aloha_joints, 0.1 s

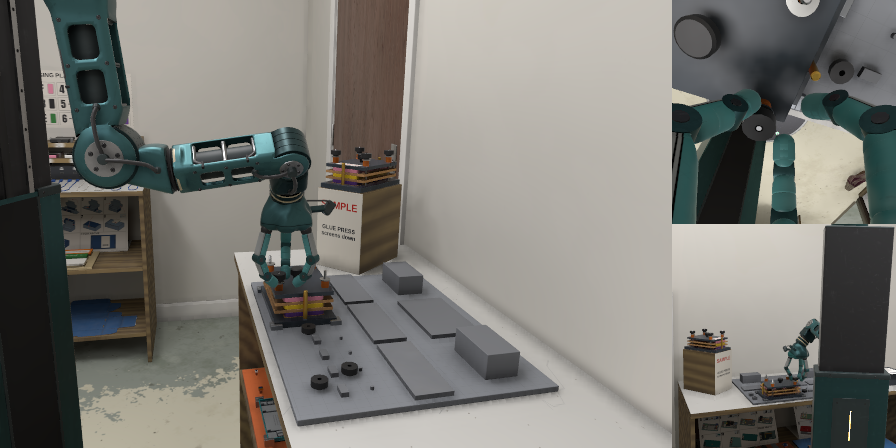R joints -20 -2 101 40 -94 99, 331 168 100, -1 0 -100, 26 -96 0, 35, tips 0 -29 154, 21 12 152, -21 12 152. Torso joints 832. Base. Camera 567 -718 425, -16 96 -24, 98 17 3
[-0.349, -0.030, 1.756, 0.702, -1.643, 1.736, 0.24, 0.000, -0.029, 0.154, 0.021, 0.012, 0.152, -0.021, 0.012, 0.152, 0.832, 0.000, 0.000, 0.000]

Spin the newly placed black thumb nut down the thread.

[-0.377, 0.002, 1.722, 0.693, -1.620, 1.757, 0.21, 0.000, -0.022, 0.152, 0.021, 0.012, 0.152, -0.021, 0.012, 0.152, 0.832, 0.000, 0.000, 0.000]
